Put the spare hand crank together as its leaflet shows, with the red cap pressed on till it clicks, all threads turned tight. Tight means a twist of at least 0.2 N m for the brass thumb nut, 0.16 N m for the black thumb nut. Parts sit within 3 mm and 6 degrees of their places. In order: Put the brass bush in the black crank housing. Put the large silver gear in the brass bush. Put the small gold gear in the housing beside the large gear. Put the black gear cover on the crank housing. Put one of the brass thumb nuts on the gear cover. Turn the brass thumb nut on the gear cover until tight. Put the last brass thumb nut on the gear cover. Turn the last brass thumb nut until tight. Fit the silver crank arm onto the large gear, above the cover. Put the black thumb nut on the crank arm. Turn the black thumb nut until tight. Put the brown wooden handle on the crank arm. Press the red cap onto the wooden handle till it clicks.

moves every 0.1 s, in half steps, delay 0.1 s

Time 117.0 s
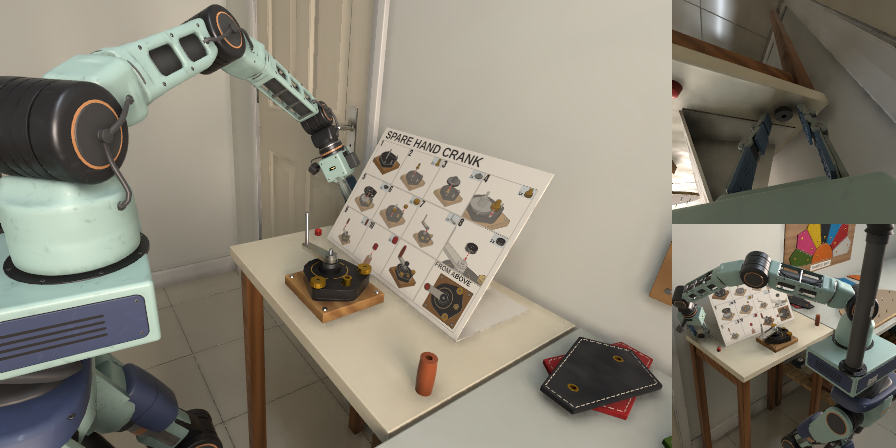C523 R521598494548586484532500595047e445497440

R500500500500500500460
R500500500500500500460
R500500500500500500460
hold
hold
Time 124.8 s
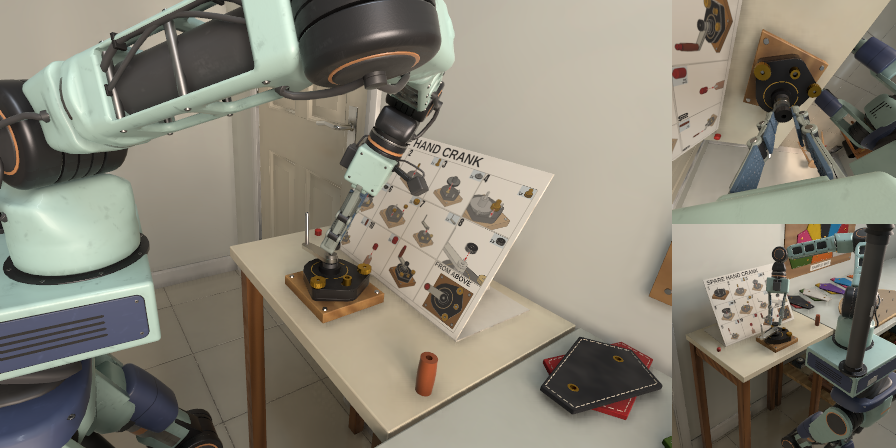C523 R502576412462592511469499405028e504492322

hold
R502500499
R502500501
R501502502
R498504501
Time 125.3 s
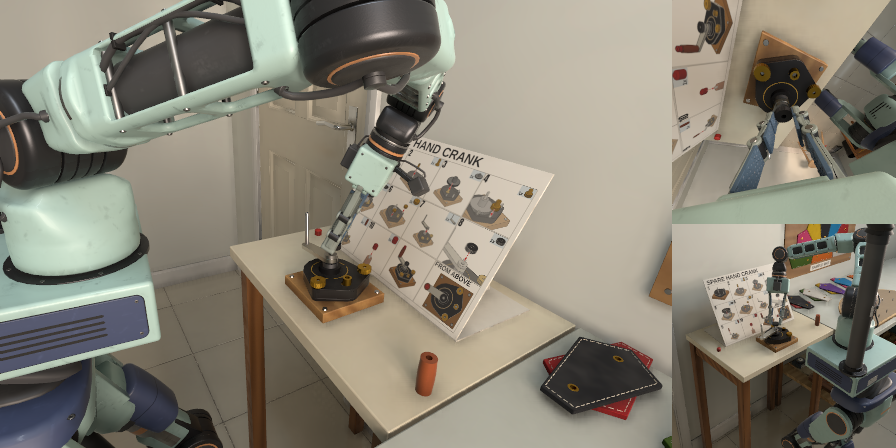C523 R503576412462592511469499405028e504492322

R498508501
hold
R498510501
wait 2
R498498501
R498486501
R498484501
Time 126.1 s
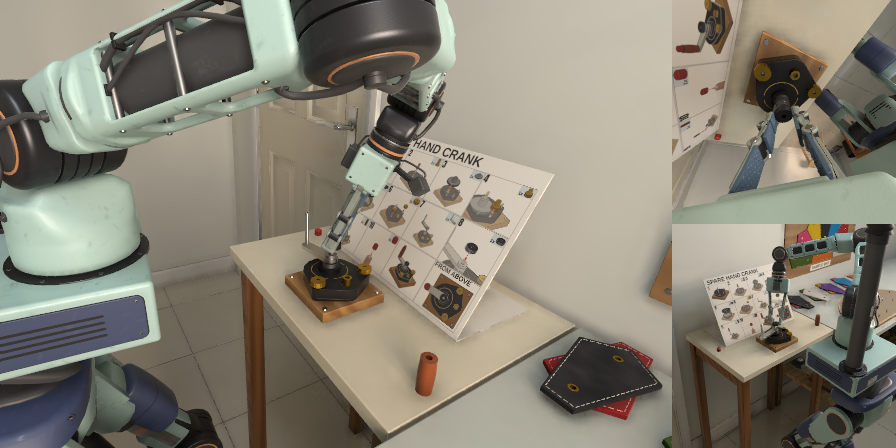C523 R502575412462592511469499405028e503492322

hold
hold
hold
R498504501
R496508501
R496510501
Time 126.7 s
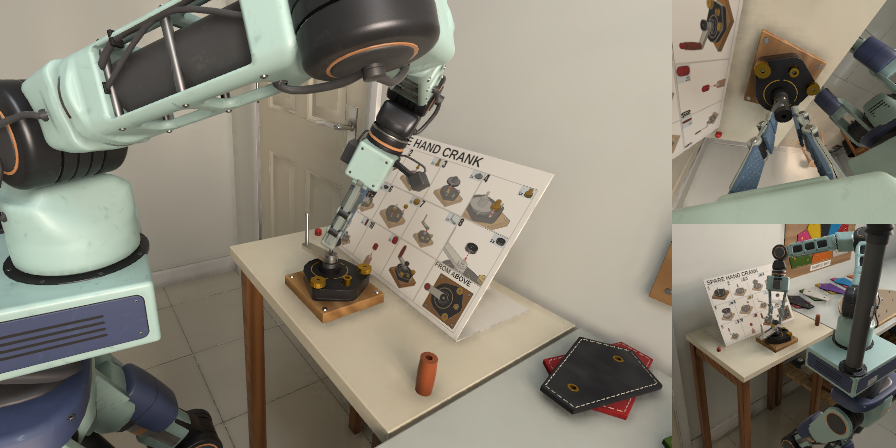C523 R502574412462592511469499405028e503491322

R500512500
R501514502
R501512502
R500508500
hold
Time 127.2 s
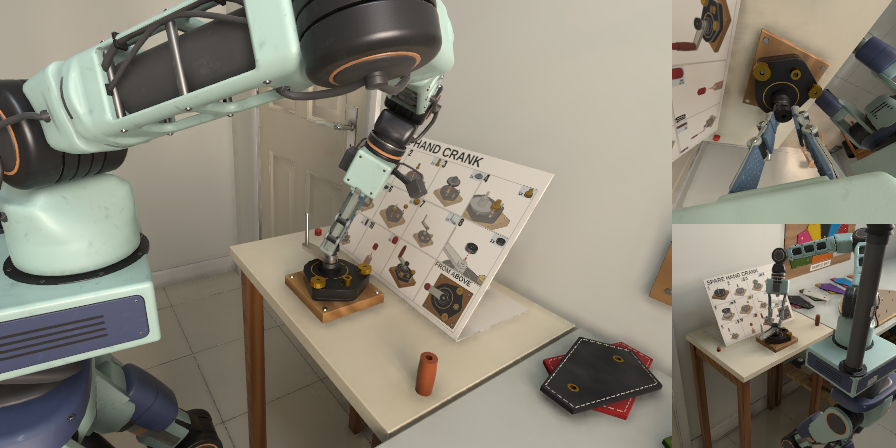C523 R502577412461592511469499405028e504492322

hold
R500502500501500502515
R500502500501498502500e505516496
R500500500499482496500e508508512
R498498501497462489500
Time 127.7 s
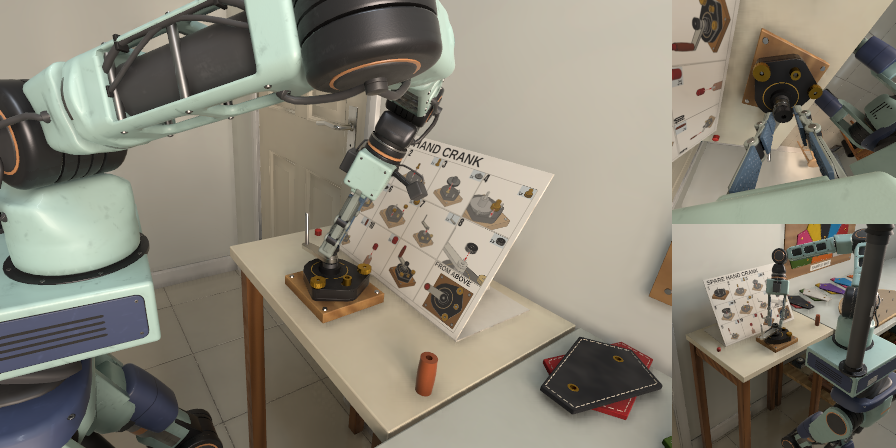C523 R502577412461591510471499404043e505494323

R497498503494444481500
R497498503497434476500
R497498503502428472500e503482532
R498500501507426473500
R498502501511426474500
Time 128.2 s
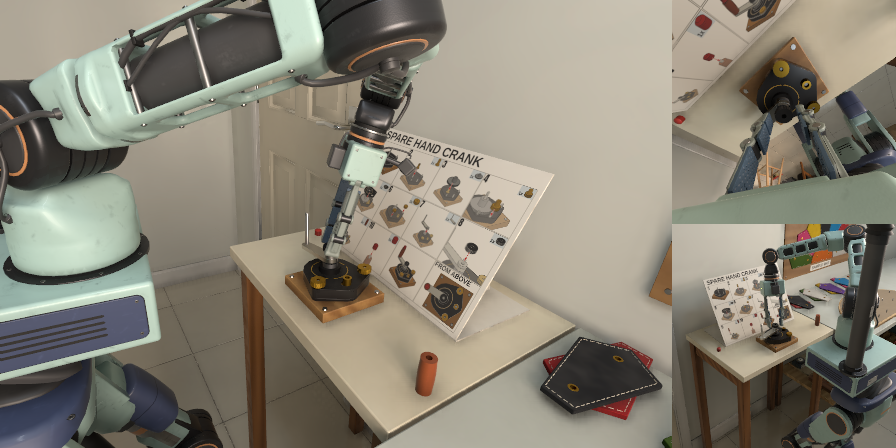C523 R501577413481598492528498404043e506489333

R498502501514432477500e494498479
R498502499516444483500
R499502498514458490500
R500502500509476495500
hold
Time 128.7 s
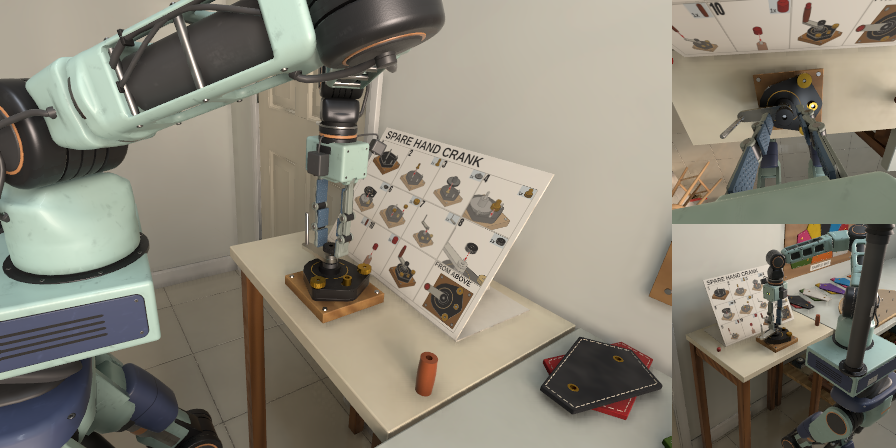C523 R501578412500600499573499431043e504490326

hold
hold
R500500500500500500475
hold
hold
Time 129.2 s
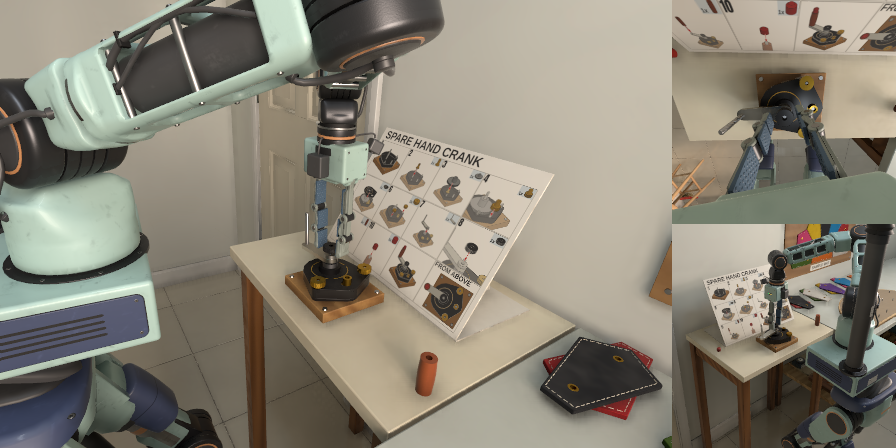C523 R501578413500600500574500432031e504490326

hold
R498500501
hold
hold
hold
R500500500501550502500e495488504
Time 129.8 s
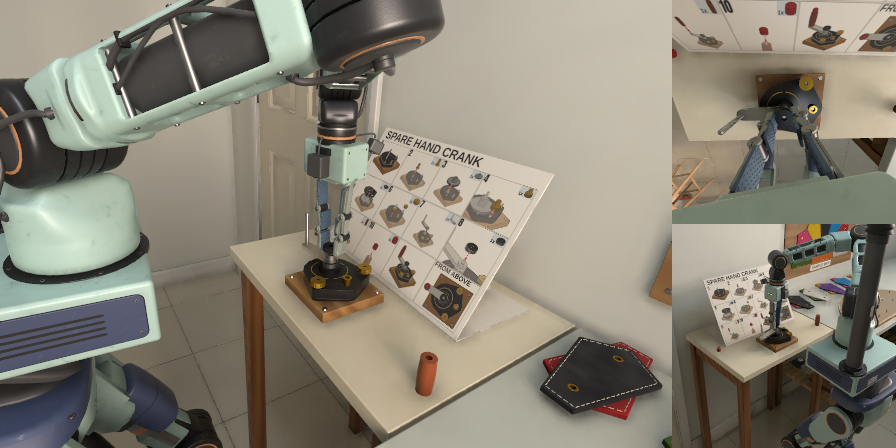C523 R501578412501600500574500432027e504490326

R500502500501600502500
R500502500500620500500e486464508
R500502500500620500500
R500502500501620502500e483460511
R500502500500620500500
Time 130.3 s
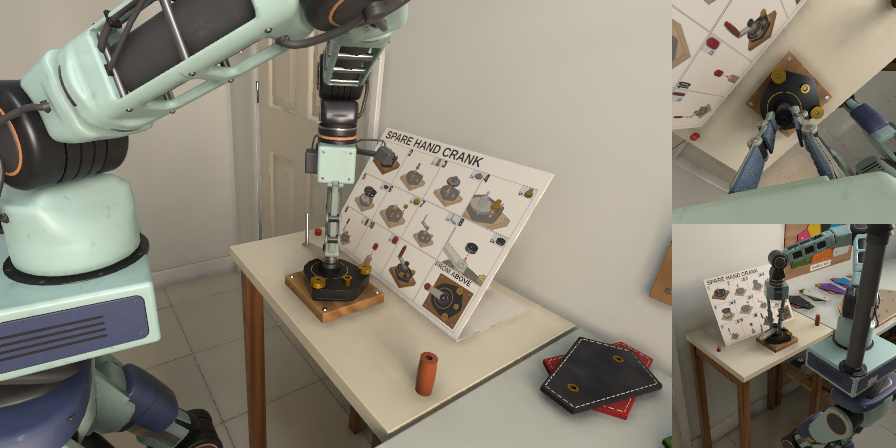C523 R501578412500600500479500402027e500480329

R500502500500618500500e480458516
R500502500500620500500
R500502500500620500500e477458521
R501502502500620500500
R501502502500618500500
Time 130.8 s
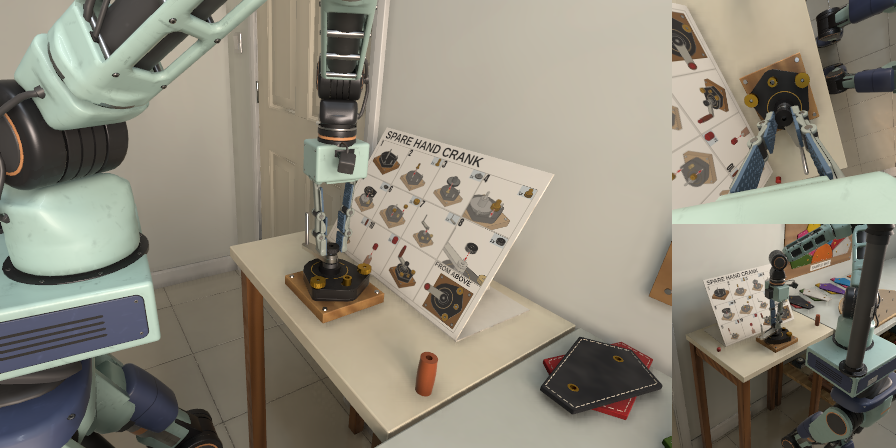C523 R501578412500600500403500476027e494468334

R501502502500618500500e471456529
R501500502500620500500
R501500502500618500500e469458534
R501500502500618500500
R500500500500622500500e463460538
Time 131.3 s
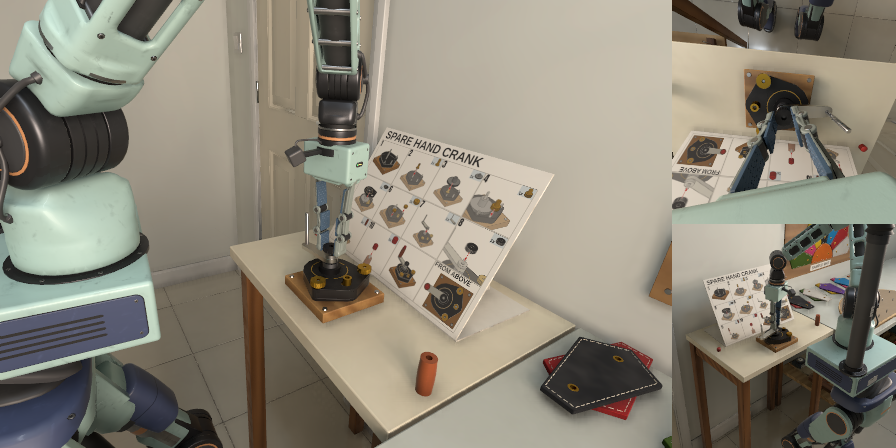C523 R501578412500600500436500576026e485456343

R501500502500620500500
R501500502500620500500e466468539
R501500502500618500500
R501500502500618500500e469476536
R502500501500618500500
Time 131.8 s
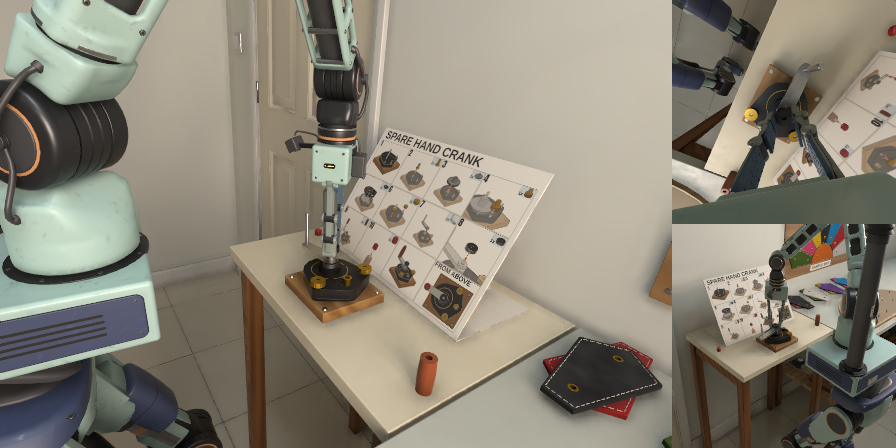C523 R501578412500600500541500591026e476448354

R502500501502618499500
R502500501500618500500e474484531
R502500501500618500500
R502500501500618500500
R502500501500614500500
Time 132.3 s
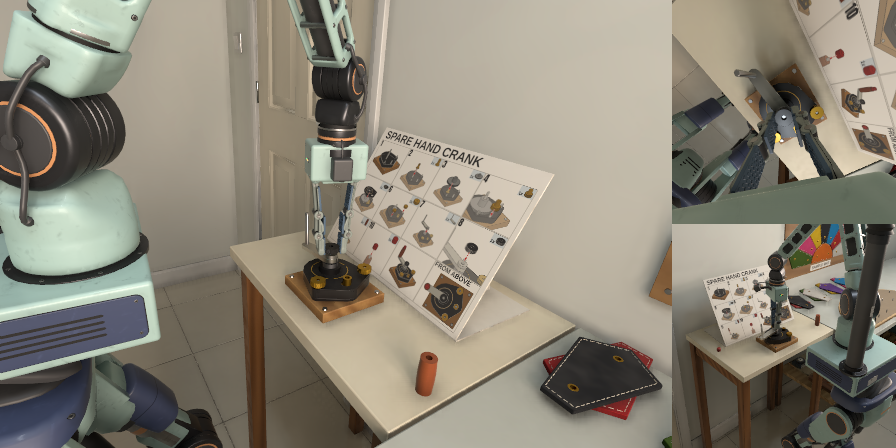C523 R501578412500600500600500504026e469444363

R504500501500592500500
R504500501500562500500e477492528
R504500501502550499500e474492533
R504500501499546498500e470492538
R504500499499546498500e461494551
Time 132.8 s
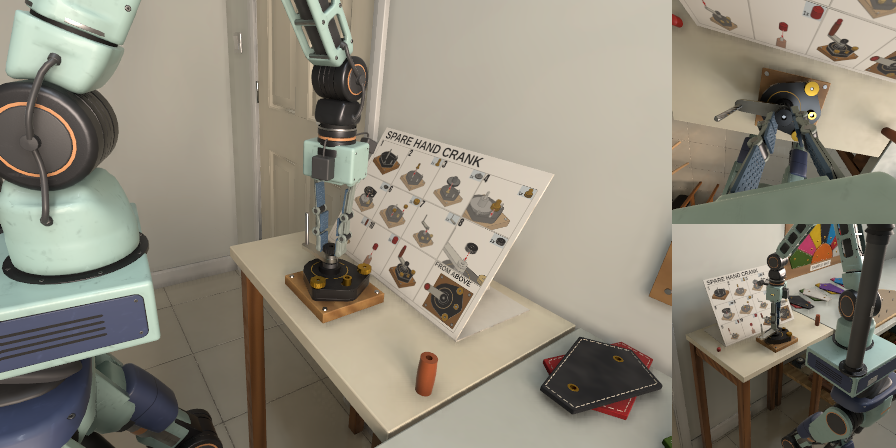C523 R501578412499600500582500443026e462441372

R504500499499546498500e455496559
R504500499499546498500e454500564
R504500499499546498500e452504564
R504500499499546498500e453510566
R504500499499544498500e454514564
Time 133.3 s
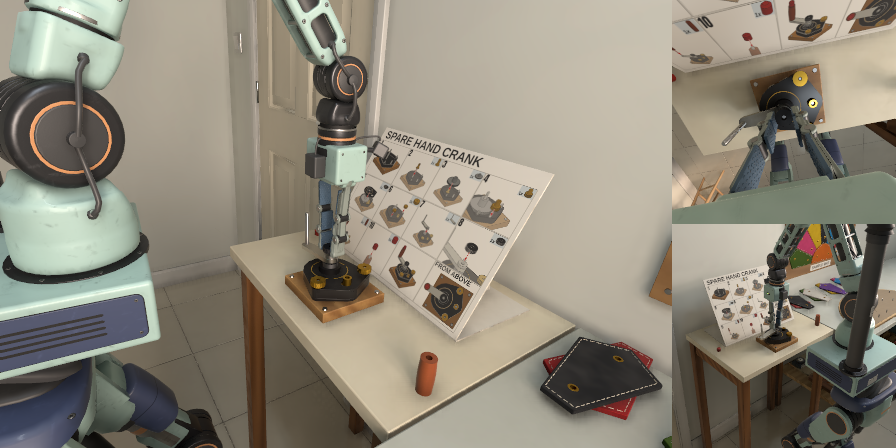C523 R500579412499600500550501413026e450442388

R506498498499526498500e469510543
R506498498499510498500
hold
hold
R506498498499498498512
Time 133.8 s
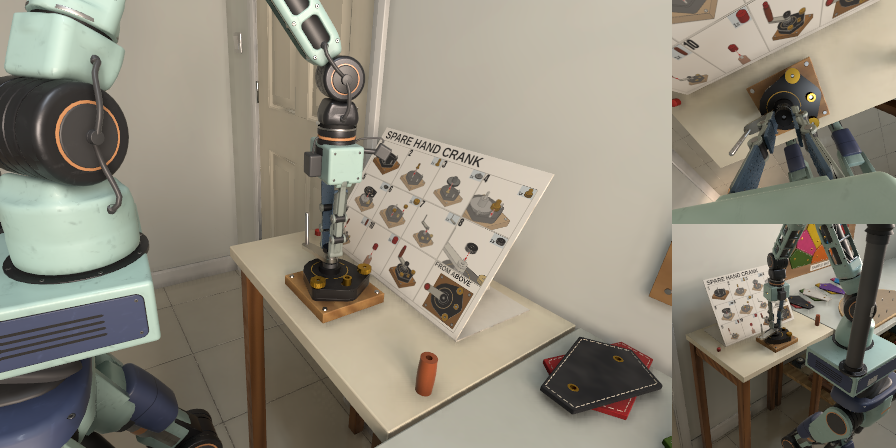C523 R500579413499600500538500408026e446443393

hold
hold
hold
R496502499498476501500e497502505
R494502500498430501500
